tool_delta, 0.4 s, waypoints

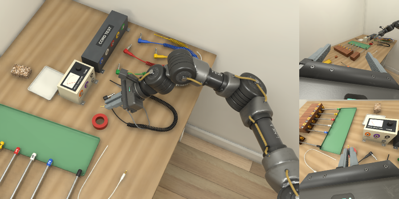R -93 1118 593, -77 63 -8, -10 1 99, 7. L -187 922 -172, -41 7 91, 88 30 37, 110. Base. Camera 2025, 3 88 48, 100 -3 0

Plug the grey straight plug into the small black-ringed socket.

R472610536462499531493 L500500500 B500500500
